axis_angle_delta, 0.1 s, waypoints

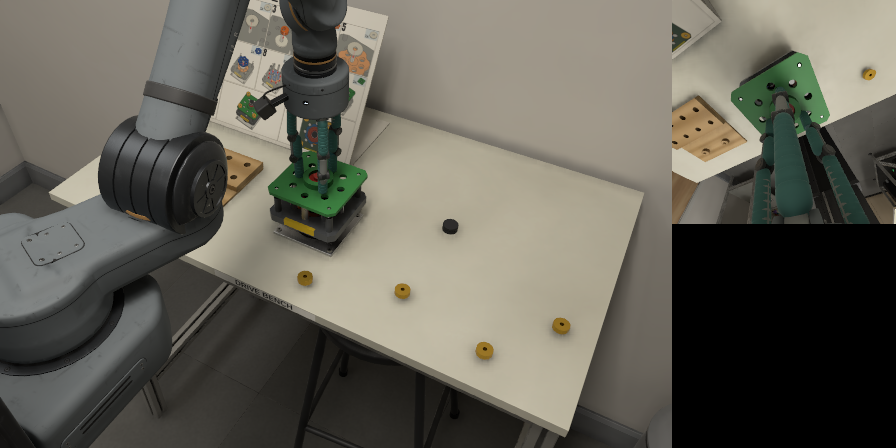R 554 -30 121, 0 0 -100, 24 -97 0, 51. Base. Camera -147 -461 781, 63 36 -69, 49 -87 0

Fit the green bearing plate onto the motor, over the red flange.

position: 0.0 0.0 -1.2; rotation: -0.11 -0.10 0.99 0.5; gripper: 4.2
base: 0.0 0.0 0.0
